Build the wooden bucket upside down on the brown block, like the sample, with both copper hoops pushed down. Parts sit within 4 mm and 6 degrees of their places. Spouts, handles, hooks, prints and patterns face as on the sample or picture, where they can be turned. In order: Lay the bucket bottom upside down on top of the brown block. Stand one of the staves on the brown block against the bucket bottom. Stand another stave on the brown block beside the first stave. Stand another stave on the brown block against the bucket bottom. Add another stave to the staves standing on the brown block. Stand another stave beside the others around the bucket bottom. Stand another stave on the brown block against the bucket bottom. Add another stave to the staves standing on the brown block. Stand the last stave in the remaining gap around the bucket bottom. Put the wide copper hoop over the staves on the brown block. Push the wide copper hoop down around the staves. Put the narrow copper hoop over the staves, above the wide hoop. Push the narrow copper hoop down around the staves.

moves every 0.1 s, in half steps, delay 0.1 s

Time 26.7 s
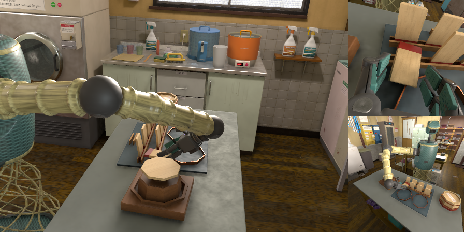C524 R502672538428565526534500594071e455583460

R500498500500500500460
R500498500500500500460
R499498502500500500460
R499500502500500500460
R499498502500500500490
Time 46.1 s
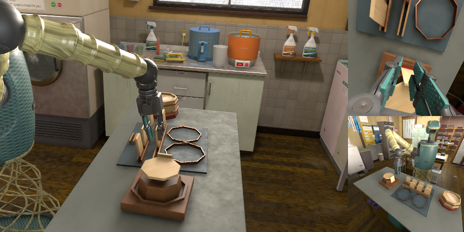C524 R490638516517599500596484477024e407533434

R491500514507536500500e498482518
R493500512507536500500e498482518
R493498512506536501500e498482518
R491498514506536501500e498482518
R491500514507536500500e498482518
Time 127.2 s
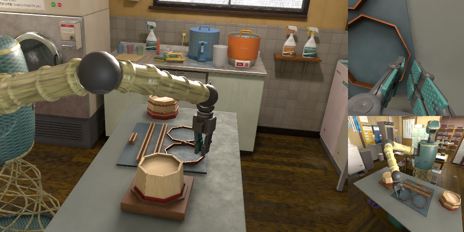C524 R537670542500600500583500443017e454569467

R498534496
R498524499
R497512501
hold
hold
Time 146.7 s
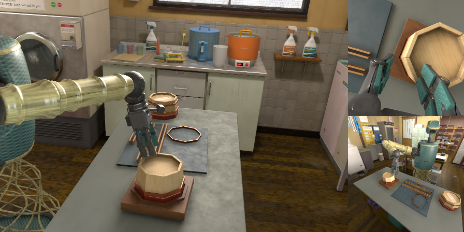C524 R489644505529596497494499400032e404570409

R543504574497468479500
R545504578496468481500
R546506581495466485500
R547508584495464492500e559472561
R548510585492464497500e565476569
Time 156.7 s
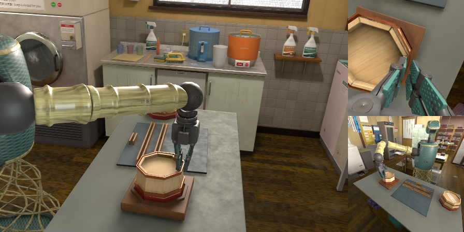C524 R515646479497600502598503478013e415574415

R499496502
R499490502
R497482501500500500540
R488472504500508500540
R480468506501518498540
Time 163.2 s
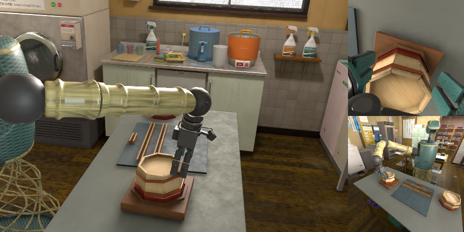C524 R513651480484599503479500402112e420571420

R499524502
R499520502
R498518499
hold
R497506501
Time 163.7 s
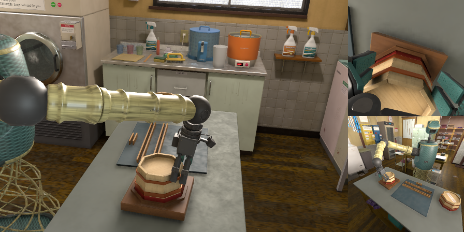C524 R514655480484599504479501402112e421572420

hold
hold
R497500501
R498494499e498506496
R506492499
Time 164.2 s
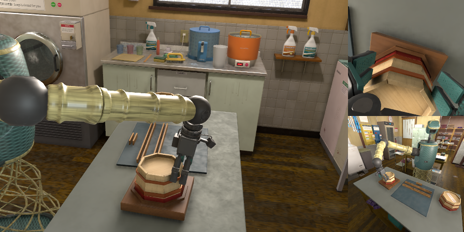C524 R514655480484599504479500402112e421572420

R514494497
R512508500
R503524502
R494536501
R491540504
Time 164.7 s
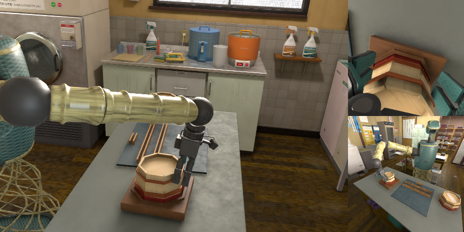C524 R516658479484599504479500402112e422573421

R493534503
R497526501
R500520500
R500520500e504510500
Re501508498
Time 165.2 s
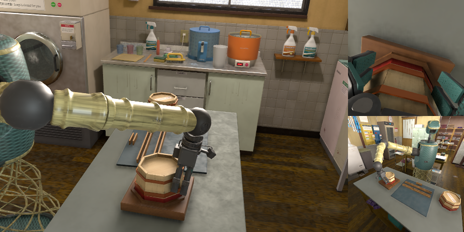C524 R515665480484599504479500402112e423574421

R497506501
hold
hold
R497496501
R499482502
R500456500
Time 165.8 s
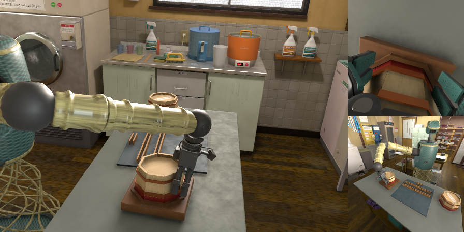C524 R515666479484599503479500402112e424575421

R502430501e489486495
R499410502499500497500
R491402504497500493500
R466418509496500481500
R442442513493500470500e424512440
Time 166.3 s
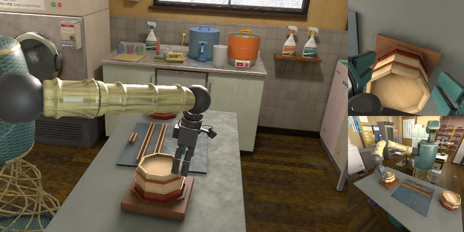C524 R512643480492600502479500402112e415569417

R429458512494500465500
R427466515494500465500
R418468522494500468500
R407468524494500472500
R400468524495500482500e453570461
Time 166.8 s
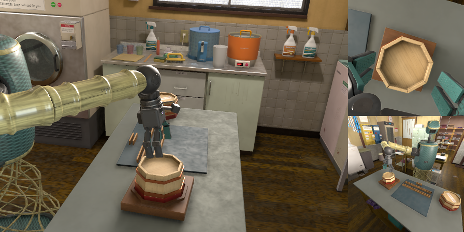C524 R490633485524597496479501402112e394581400

R400472524498500492500e465574469
R409478521499500497500e475560480
R420480518e482540487
R444490514499500502500
R469500509
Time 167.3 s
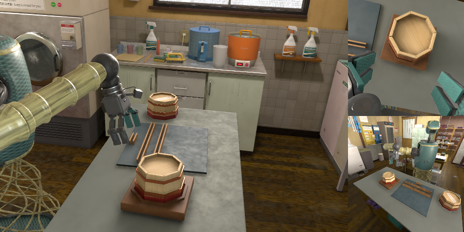C524 R467627490530595494479501402112e387596394

hold
R497500501
hold
hold
hold
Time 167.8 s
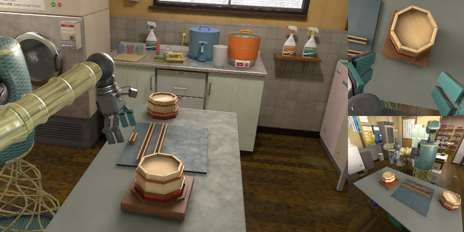C524 R466627490529595494479501402112e387596394

hold
hold
hold
hold
hold
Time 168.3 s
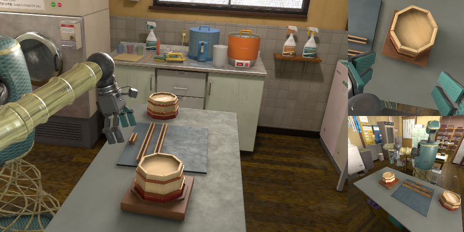C524 R466627490529596494479501402112e387596394

hold
hold
hold
hold
hold
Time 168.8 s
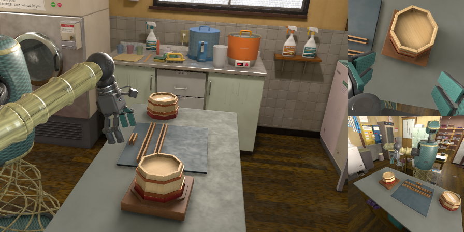C524 R466627490529596494479501402112e387596394

done
